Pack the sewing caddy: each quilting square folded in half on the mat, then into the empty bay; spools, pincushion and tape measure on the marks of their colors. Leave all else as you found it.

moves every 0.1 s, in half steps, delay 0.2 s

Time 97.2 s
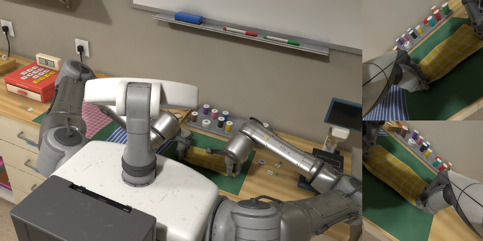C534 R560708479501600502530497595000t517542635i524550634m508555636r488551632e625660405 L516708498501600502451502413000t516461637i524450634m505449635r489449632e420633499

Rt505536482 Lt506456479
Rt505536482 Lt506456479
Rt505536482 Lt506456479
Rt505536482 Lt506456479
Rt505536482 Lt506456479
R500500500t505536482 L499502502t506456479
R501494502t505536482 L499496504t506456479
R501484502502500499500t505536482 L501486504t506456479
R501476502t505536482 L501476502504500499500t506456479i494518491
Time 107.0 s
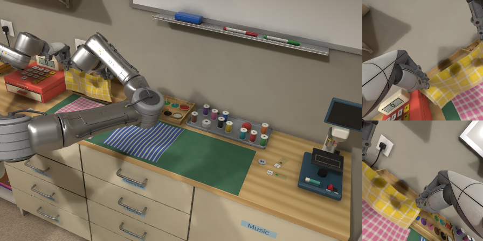C534 R431667576511593535528464589000t518545634i525551635m507552635r488551632e481642476 L386667595517593531455536418000t517460636i525449635m503449635r489449631e277618558

R519496549508502498500t504534482 L519496551507500494500t506457479
R519498551508502498500t504534482 L519496551507502496500t506457479
R519498551508500498500t504534482 L520498553507502496500t506457479
R519498551510500497500t504534482 L520500553507500494500t506457479
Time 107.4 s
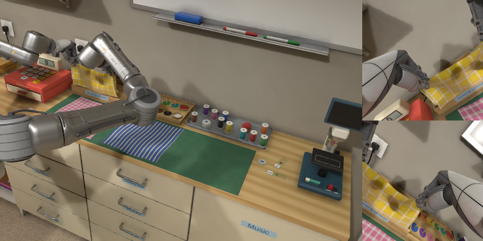C534 R435667588512592538528460587000t518545634i525551635m507552635r488551632e478643479 L390667607520591535455540420000t517460636i525449635m503449635r489449631e280620559

R521498550510500497500t504534482 L520500553507500494500t506457479
R521500550510500497500t504534482 L521500550509500496500t506457479e533520506
R521502550511500495500t504534482 L521502550511500495500t506457479e534520506
R523506550511500495500t504534482 L523504550511500493500t506457479
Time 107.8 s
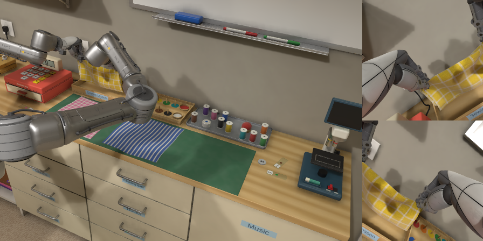C534 R440667599513589543527455585000t518545634i525551635m508552635r488551632e475643483 L395667619522589539456545422000t517460636i525449635m503449635r489449631e286624560

R523508550512500497500t504534482 L521508550509500494500t506457479
R521512548t504534482e473518524 L521512548507500496500t506457479
R522516546506500498500t504534482e471518524 L520516546505500497500t506457479
R518526539506500498500t504534482 L516526539t506457479
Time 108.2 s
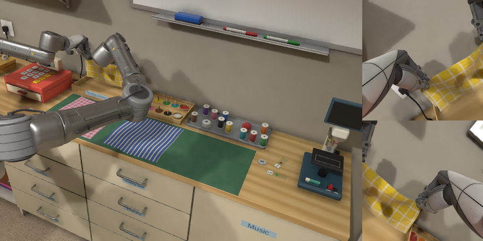C534 R445669611515586549526449582000t518545634i525551635m508552635r488551632e470645488 L400669631525586544457551425000t517460636i525449635m503449635r489449631e293630561

R511534528t504534482 L511534528t506457479
R508532516t504534482 L508532516t506457479
R504524507t504534482 L504524509t506457479
R502512501t504534482 L501512504t506457479
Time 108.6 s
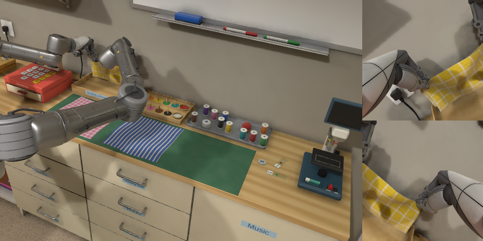C534 R448675619516585550526447581000t518545634i525551635m508552635r488551632e466649491 L403676639526586545457552426000t517460636i525449635m503449635r489449631e298636561

Rt504534482 L499504498t506457479
R499498498t504534482 Lt506457479
Rt504534482 L499496496502500499500t506457479
Rt504534482 Lt506457479
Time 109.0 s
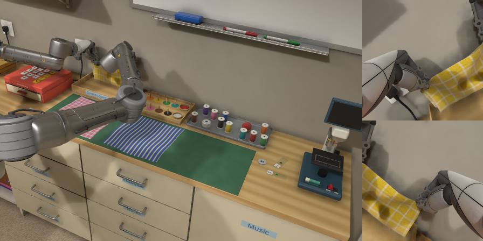C534 R449678620516585551526447581000t518545634i525551635m508552635r488551632e466650491 L404678640526585545458552426000t517460636i525449635m503449635r489449631e299638561

Rt504534482 L499498498t506457479
Rt504534482 Lt506457479
Rt504534482 Lt506457479
Rt504534482 Lt506457479
Rt504534482 Lt506457479
R497502495t504534482 L499502496t506457479
R496506493498500501500t504534482 L498506492498500501500t506457479
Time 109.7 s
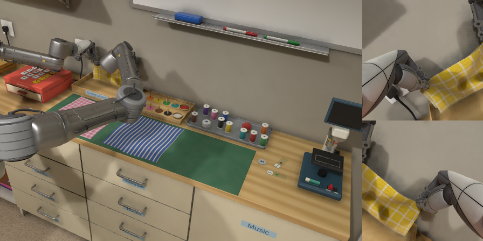C534 R449678620516585551526447581000t518545634i525551635m508552635r488551632e466650491 L404678640526585546458553426000t517460636i525449635m503449635r489449631e299638561

R495514489496500501500t504534482 L495512489496500501500t506457479
R494518485494500502500t504534482 L494516485497500503500t506457479
R493522481494500502500t504534482 L493522481495500503500t506457479e502498499
R493522481492500502500t504534482 L491524482493498504500t506457479e504498501
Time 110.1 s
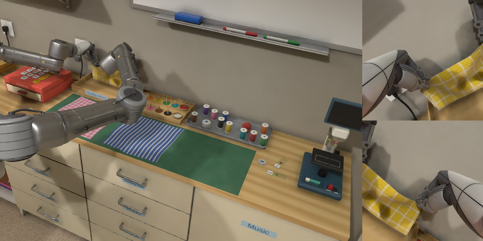C534 R448681618515586548526449582000t518545634i525551635m508552635r488551632e466651490 L403681638525586544457551425000t517460636i525449635m503449635r489449631e298639561

R493524479490500503500t504534482 L491522480491500504500t506457479
R490522478488500503500t504534482 L490522478489500507500t506457479
R490520476488500503500t504534482 L490520478489500507500t506457479
R490520476487500505500t504534482 L490522476489500507500t506457479
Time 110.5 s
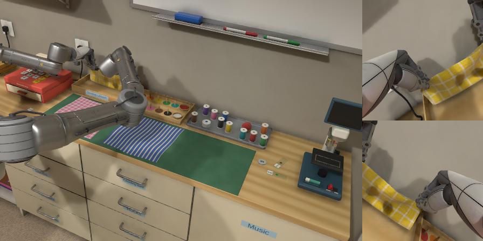C534 R446687614514589543527455585000t518545634i525551635m508552635r488551632e467652489 L401687634522590539456545422000t517460636i525449635m503449635r489449631e297638561

R490520476487500505500t504534482 L490520476487500507500t506457479
R490518478485500504500t504534482 L490518476486500508500t506457479
R490518476485500504500t504534482 L490518476486500508500t506457479
R488516476485500506500t504534482 L490518476486500508500t506457479
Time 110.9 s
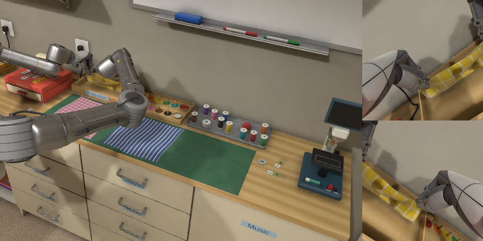C534 R444692609511594534528465589000t518545634i525552635m508552635r488551632e468653488 L399692629517594530454535419000t517459636i525449635m503449635r489449631e296635561

R490518476483500506500t504534482 L490516476484500510500t506458479
R490518476481500505500t504534482 L490516476484500510500t506458479
R490518476479500506500t504534482 L490516476482500511500t506458479e520476499
R488518478479500507500t504534482 L490520476480500511500t506459480
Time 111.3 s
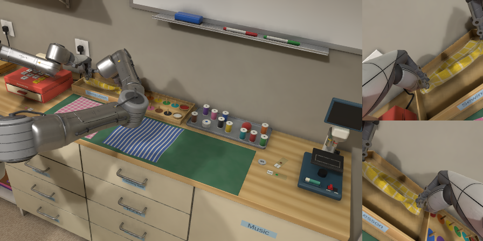C534 R442696604507597522530477593000t518545634i525552635m508552635r488551632e468652489 L397696623511597520452523415000t517458636i525448635m503449635r489449631e296632561

R488518478479500507500t504534482 L492516477480500511500t505460480
R491516480479500506500t504534482 L492514477482500511500t505460480
R494510483483500505500t504534482 L494508483486500510500t505460480
R495506487487500505500t504534482 L495506487487500507500t505460480
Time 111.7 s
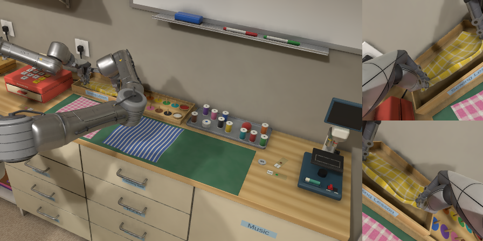C534 R439701599502600506530493595000t518545634i525552635m508552635r488551632e466652490 L395701618504600506450507413000t517457636i526446636m503449635r489449631e299628561

R496502491t504534482 L497504490t505460480
Rt504534482 Lt505460480
Rt504534482 Lt505460480
Rt504534482 Lt505460480
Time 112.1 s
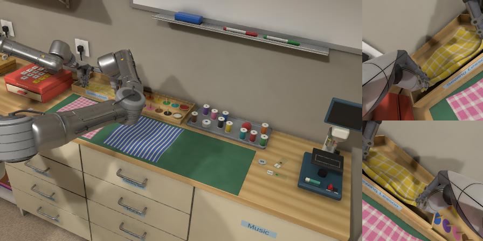C534 R439702597500600501530499595000t518545634i525552635m508552635r488551632e465652491 L394702616500600500450500413000t517457636i526446636m503449635r489449631e301627561

Rt504534482 Lt505460480
R499498498498500501500t503526487i496486493m498495496r500503500 Lt504468485i495516492m502506496r500496500
Rt500508496i499501499m499505499r500511501 L500498500499500502500t501488494i498501498m502496499r500491500
R500498500498500501500t498491500i500507499m499515501r500514500 Lt499506498i499489501m502485502r500487500
R502498501498500501500t498487501i501513501m500513500r500510500 L500496500498500501500t498511499i499489500m501487501
R500496500t498486501i501512501m500513500r500508499 Lt498513500i499488499m502485500r500491500
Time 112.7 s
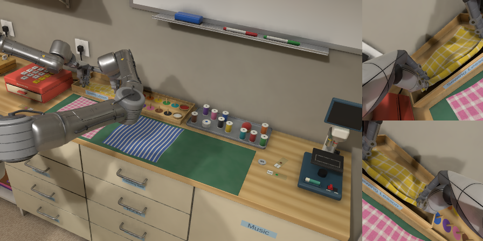C534 R439702597499600499530501595000t517543633i524557634m506561635r488562632e464652492 L394702617499600499450499413001t517457633i525440636m505440635r489439631e302626560

R500492500t499493501i500509501m500505500 L500494500t499508500i500494499m501494499r500494500
R499492498t500499500m500501500 L500492500t500502501i500498500m501498500
R499492498t500501500 L500490500t500499500
R499494498m500499500
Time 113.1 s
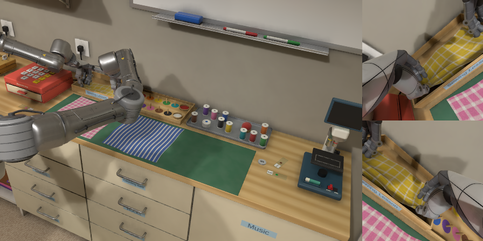C534 R439701598499600499530501595019t516532635i525568636m506569635r488568631e464651492 L394701617500600499450499413020t516468634i525431635m506431635r489432631e302626560

Lt500499500
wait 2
R499490498t500498500i500502500m500503500r500503500 L499490496t500503500i500497500m500497500r500497500
R499482496t499494500i500506500m500506500r500506500 L499482496t499506500i500494500m500494500r500494500
R499472496502500499500 L497472497502500499500
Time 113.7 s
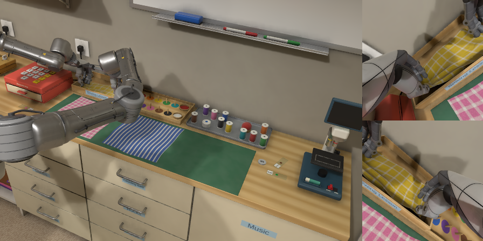C534 R439700598499600499530501595019t516533634i525568636m506568635r488568631e464650492 L394700617499600499450499413019t516467634i525432636m507432636r489431631e302625560

R498466494 L498466494
R497462490502500499500e502492499 L499462490502500499500e504478499
R498460484e505492497 L498460484e499474498
R500464475 L498464476e495478497
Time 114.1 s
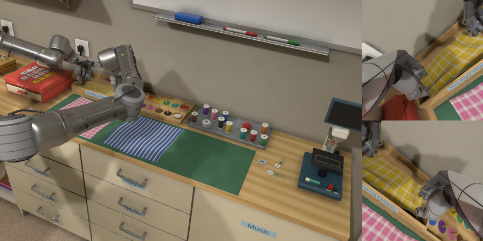C534 R439695597500600500530500595030t515528634i525574636m506574635r488574631e465648492 L394695617500600500450500413030t515472634i525426636m507426636r489426631e300621560

R500470469 L498472469
R498476468 L499476465
R500482467 L497482466
R497488472 L497488474
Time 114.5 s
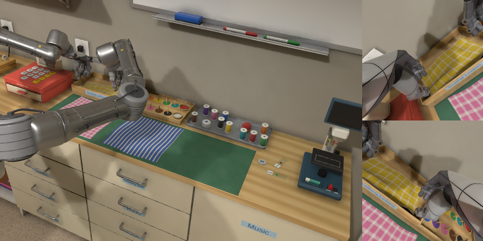C534 R439687591500600501530500595030t515527634i525574636m506574635r488574631e469645488 L394687611500600500450500413030t515472634i525426636m507426636r489426631e298616559

R499492480 L499492482
R499496488 L499496488
hold
hold
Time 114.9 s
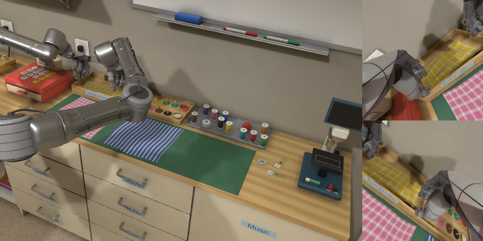C534 R439686587500600500530500595030t515527634i525574636m506574635r488574631e472645486 L394686607500600500450500413030t515472634i525426636m507426636r489426631e296615559

hold
R497498488t500498500i500502500m500503500r500503500 L497498488t500502500i500498500m500498500r500497500
R494500477t499496500i500504500m500504500r500504500 L494498477t499504500i500496500m500496500r500496500
R493502465 L489500466
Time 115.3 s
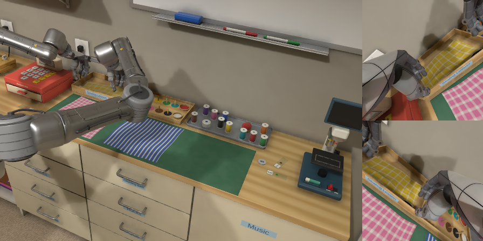C534 R438686586500600500530500595032t515527634i525575636m506575635r488575631e473645485 L393686605500600500450500413032t515473634i525425636m507425636r489424631e296615559

R488504455 L487504456
R486506448 L485510448e485500500
R485510444500500500500 L484512444500500500500e485502500
R485512444 L484512444e485504500
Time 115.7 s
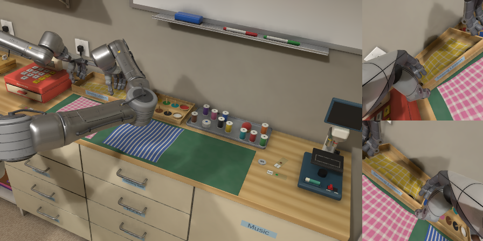C534 R436687578500600501530499595038t514524634i525578636m506578635r488578631e477646480 L391687597500600500450500413038t514476634i525422636m507422636r489422631e292615559

R484514444 L484514444500500500500e490508501
R484518444 L484518446e488510501
R484520446 L482520447e488512501
R485522448 L483522449e492516502
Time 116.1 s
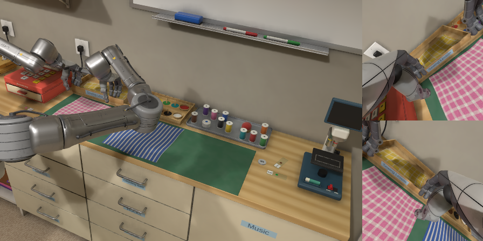C534 R433691565500600501530499595038t514524634i525578636m506578635r488578631e482647474 L387691584500600501451501413038t514476634i525422636m507422636r489422631e288616559

R483524451 L483524451e492516502
R484526455 L484528455e497518503
R485526458 L485526458
R488520468 L490520468
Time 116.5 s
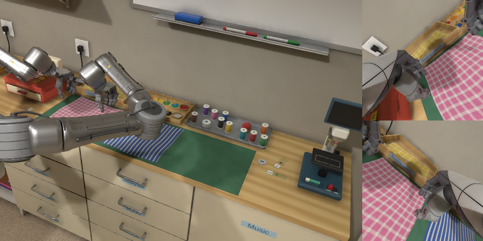C534 R430696556500600501530499595038t514524634i525578636m506578635r488578631e484650469 L384696576500600501451501413038t514476634i525422636m507422636r489422631e285619559

R492514477 L492516477
R495506489e499512498 L495508489
Re500508500
L499498498
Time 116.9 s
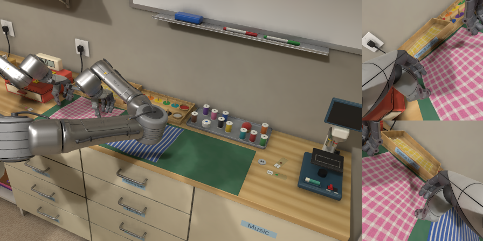C534 R428699551500600501530499595038t514524634i525578636m506578635r488578631e485652467 L383700571500600501451501413038t514476634i525422636m507422636r489422631e285621559

hold
hold
hold
R499502498 L498502499
R501506498 L498508499
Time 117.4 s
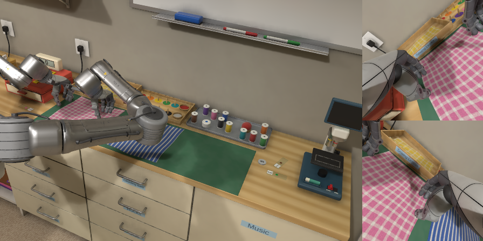C534 R428700551500600501530500595038t514524634i525578636m506578635r488578631e485652467 L383700571500600501451501413038t514476634i525422636m507422636r489422631e285621559

R501514496 L498514501500498500500
R503518495500502500500 L500518500
R503520495 L500520500500498500500
R503520495502504499500 L499520502
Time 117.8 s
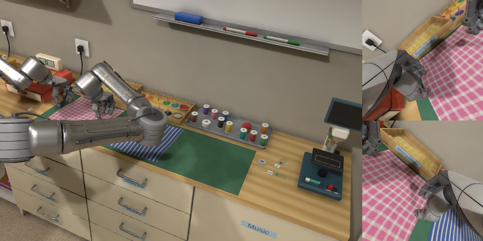C534 R429702550500600501531500595038t514524634i525578636m506578635r488578631e485654466 L382702571500600500451500413038t514476634i525422636m507422636r489422631e285624560

R501520496 L499520502500496500500
R501518498500502500500 L498518501
R501514498 L498514501e504510501
R501510498 L500510500e502506501
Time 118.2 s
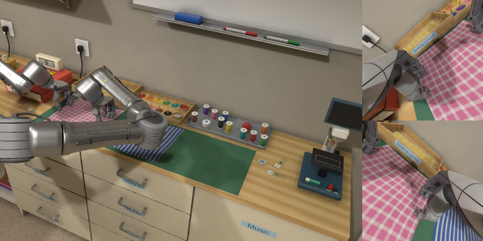C534 R430707550500600501533499594038t514524634i525578636m506578635r488578631e485656465 L382707572500600500453500412038t514476634i525422636m507422636r489422631e286627560

Le502506501
R499504498499502498500
L499504498500498500500
hold
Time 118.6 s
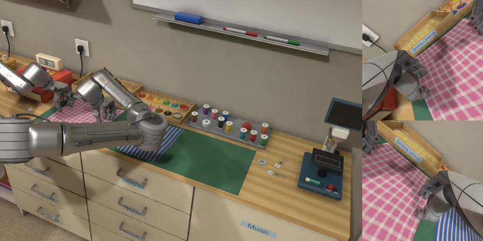C534 R430708550500600501533499594037t514524634i525578636m506578635r488578631e485657465 L382708572500600501453501412038t514477634i525423636m507423635r489422631e286628560

L499504498500500500500
Rt500502500i500497500m500498500r500499500 Lt501496500i500502500m500502500r500502500
Rt501506500i500494500m500495500r500495500 Lt501493500i500506500m500505500r500505500
hold
Ri500493499m500495500r500495500 Li500507500m500505500r500505500
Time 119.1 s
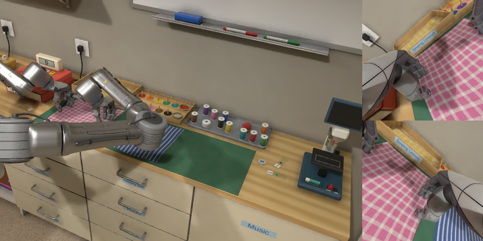C534 R430708550500600500534499594036t514524634i525577636m506576635r488576631e485657465 L382708572500600501454501411036t514476635i525424636m507424635r489424631e286628560

Rt500501499i500493499m500495500r500495500 Lt501492500i500507500m500505500r500505500
Ri500494500m500495500r500495500 Li500506500m500505500r500505500
Rm500495500r500495500 Lt501494499i500507499m500505500r500505500
Ri500495500m500495500r500495500 Lt501496499i500507500m500505500r500505500
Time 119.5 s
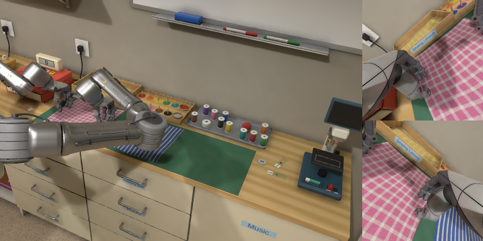C534 R430708550501600500534500594028t514525634i525568636m506570635r488569631e485657465 L382708572500600500454500411026t514475636i525433636m507432635r489431631e286628560

Rt500500501i500494500m500495500r500495500 Li500506500m500505500r500505500
Ri500494500m500494500r500495500 Li500506500m500505500r500505500
Ri500493499m500499499r500495500 Li500507499m500506499r500505500
Rt501504500i500496499m500499500r500495500 Li500507500m500506500r500505500
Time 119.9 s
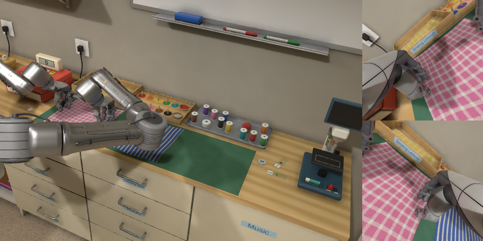C534 R430708550501600501534499594023t514525634i525565636m507565636r488563631e485657465 L383708572500600501454501411018t515472635i525439636m507437636r489437631e286628560

Rt502518496i498489496m500496498r500494500 Li500502499m500505500r500505500
Rt503529491i497486494m500491497 Lm500505500r500505500
Rt504537486i497482492m499489496 Lm500505500r500505500
Rt499493503i502506503m500502502 Lm500505500r500505500
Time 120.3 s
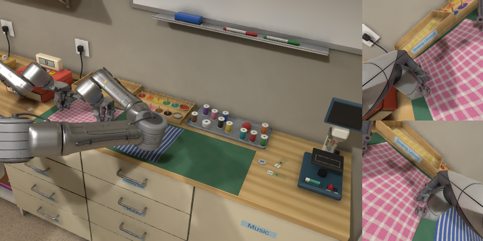C534 R430708550501600500534500594001t517539632i523553633m507560634r488557631e485657465 L383708572500600501454501411013t515471635i526440636m507444635r489443631e286628560

Rt498492504i501503503m500502503r500496500 Lt501489498i499506498m500501499r500505500
Rt499495504i500501503m501500503r500495500 Lt503476493i497513495m499504496r500503500
Rt500501502i500499501 Lt504464487i496518493m499508495
Rt500503501i500497500m500495500 Lt504468486i496516493m499508496
